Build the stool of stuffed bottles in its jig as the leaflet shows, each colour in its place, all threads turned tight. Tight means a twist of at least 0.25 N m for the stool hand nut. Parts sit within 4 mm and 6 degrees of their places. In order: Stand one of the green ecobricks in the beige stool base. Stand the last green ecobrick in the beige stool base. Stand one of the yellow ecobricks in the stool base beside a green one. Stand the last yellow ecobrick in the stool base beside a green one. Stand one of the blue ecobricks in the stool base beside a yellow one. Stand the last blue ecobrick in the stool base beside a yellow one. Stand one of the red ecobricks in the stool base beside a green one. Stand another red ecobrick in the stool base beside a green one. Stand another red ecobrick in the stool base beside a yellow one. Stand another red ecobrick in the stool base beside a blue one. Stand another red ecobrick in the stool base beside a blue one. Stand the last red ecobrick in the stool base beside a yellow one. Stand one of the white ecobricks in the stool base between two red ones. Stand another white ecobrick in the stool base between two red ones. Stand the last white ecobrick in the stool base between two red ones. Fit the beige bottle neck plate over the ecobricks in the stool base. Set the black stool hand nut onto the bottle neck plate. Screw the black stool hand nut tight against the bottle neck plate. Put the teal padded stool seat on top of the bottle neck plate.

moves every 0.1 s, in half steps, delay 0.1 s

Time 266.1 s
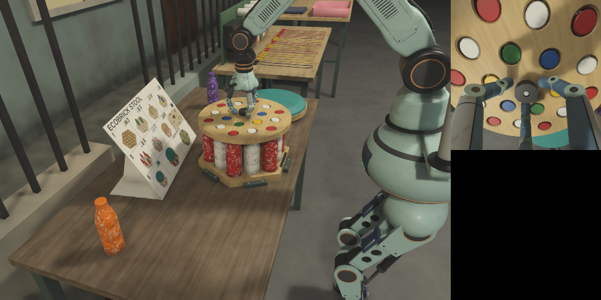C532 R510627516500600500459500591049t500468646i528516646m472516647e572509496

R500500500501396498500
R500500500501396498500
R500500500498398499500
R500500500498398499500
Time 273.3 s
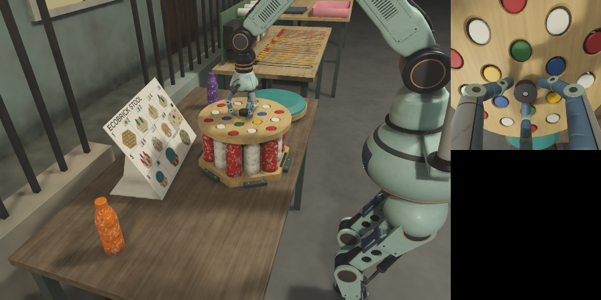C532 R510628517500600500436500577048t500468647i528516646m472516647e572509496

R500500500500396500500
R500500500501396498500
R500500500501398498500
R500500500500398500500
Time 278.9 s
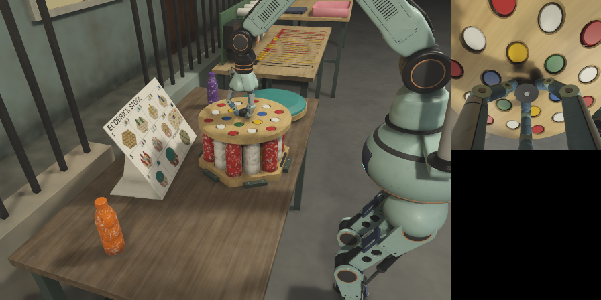C532 R509628516500600500600500493032t500476646i522512646m479512646e572509496

R502500501500482500500t500497500i502502500m497501500
R502500501500464500500t500495500i504503500m496503500
R500500500500436500500t500493500i506504500m494505500
R500500500500412500500i504502500
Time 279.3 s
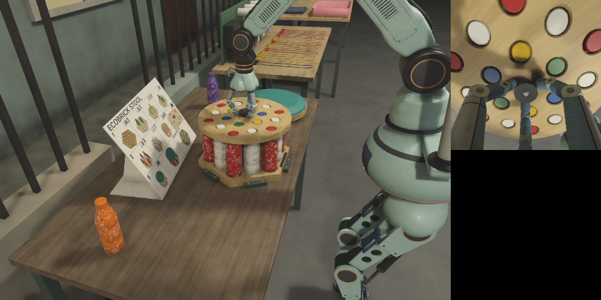C532 R510628516500600500599500512040t500472647i525514646m476514647e572509496

R500500500501402498500t500497500i502501500m497502500
R500500500501400498500
R500500500500400500500
R500500500498398499500
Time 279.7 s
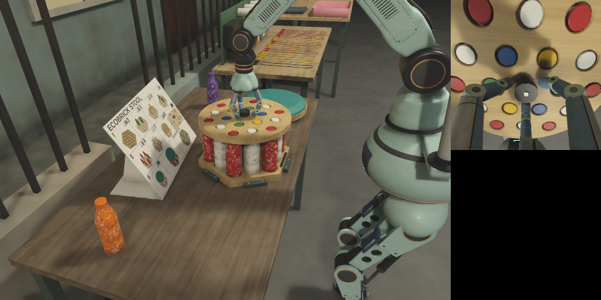C532 R510628516500600500565500576048t500468647i528516646m472516647e572509496

R500500500498400499500
R500500500500400500500
R500500500500398500500
R500500500500400500500
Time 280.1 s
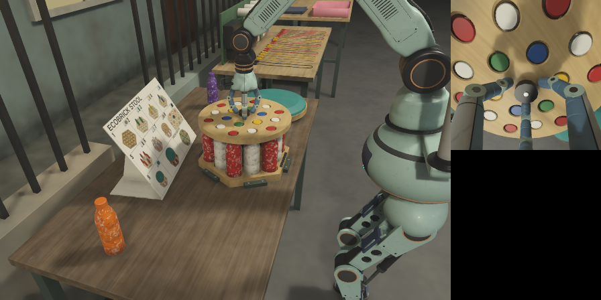C532 R510628516500600500493500600048t500468647i528516646m472516647e572509496

R499500502500402500500
R500500500500402500500
R500500500501400498500
R500500500501398498500
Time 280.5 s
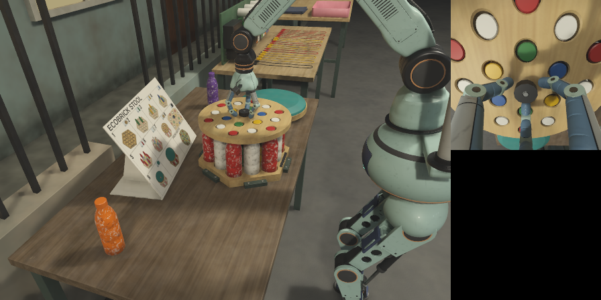C532 R510628516500600500427500568048t500468647i528516646m472516647e572509496

R500500500498400499500
R500500500498400499500
R500500500500400500500
R500500500500398500500
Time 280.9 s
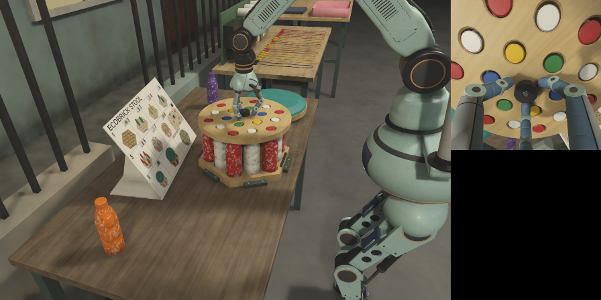C532 R510628517500600499400500499048t500468647i528516646m472516647e572509496

R500500500500398500500
R500500500500400500500
R500500500501398498500
R500500500501398498500t500505500i496498500m505497500
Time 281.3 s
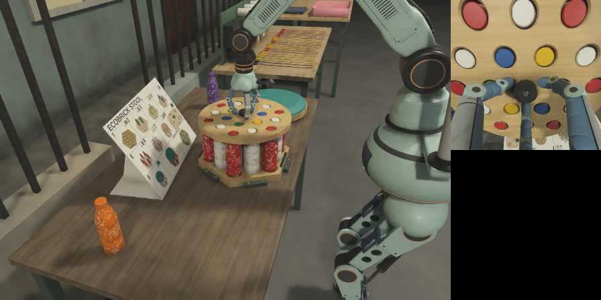C532 R510628517500600500429500429048t500468647i528516646m472516647e572509496

R500500500500400500500
R500500500500404500500t500505500i496498500m505497500
R500500500500426500500t500505500i496498500m505497500
R500500500500454500500t500505500i496498500m505497500
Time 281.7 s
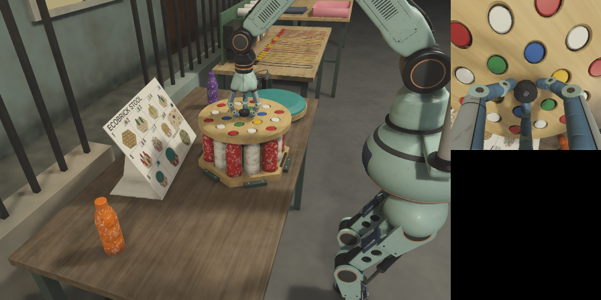C532 R510628517500600500494500400039t500473647i524514646m476514647e572509496

R500500500500478500500t500505500m501500500
Rt500501499i500499500m503499499
Rt500506497i494496497m509496496
R500500500500500500500t500511495i488492494m516493493
Rt500514494i484490492m520491491
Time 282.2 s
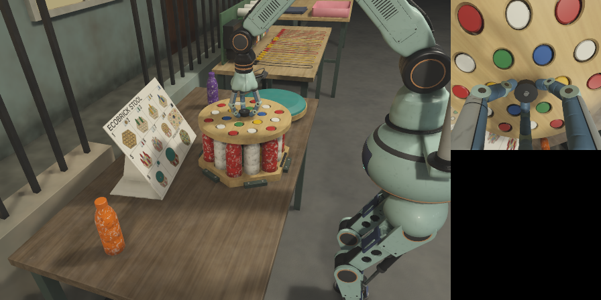C532 R509628517500600500509500400034t500475646i522513646m477512647e572509496

hold
R501498498500502500500t500513495
R501498498500514500500
R501496498500534500500
